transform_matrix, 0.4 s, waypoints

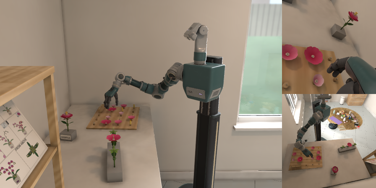R 286 -583 115, 1 0 -100, 99 12 1, 82, tips 15 -2 124, 24 95 125, 6 95 125, -10 40 66, -21 39 59. Base. Camera 1376 856 727, -67 -69 -28, -72 69 0
matrix: -0.117 0.993 0.006 0.286 0.993 0.117 0.000 -0.583 0.000 0.006 -1.000 0.115; gripper: 0.082; thumb: 0.015 -0.002 0.124; index: 0.024 0.095 0.125; middle: 0.006 0.095 0.125; ring: -0.010 0.040 0.066; little: -0.021 0.039 0.059
base: 0.000 0.000 0.000

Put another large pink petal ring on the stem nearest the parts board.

matrix: -0.098 0.995 0.000 0.204 0.995 0.098 -0.005 -0.695 -0.005 -0.001 -1.000 0.073; index: 0.024 0.096 0.125
